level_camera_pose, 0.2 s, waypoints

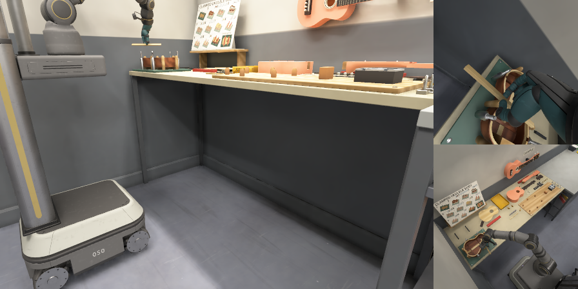R -396 -66 1552, 14 98 -17, -47 22 86, 0, tips 14 29 90, 16 46 92, 5 38 54. Base. Camera 877, 0 32 95, 100 1 0
R401483638514598483453522586000t500500500i500500500m500500500 B500500500

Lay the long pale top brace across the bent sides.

R392481646518597484443524578000t500504499i501496498m500500501
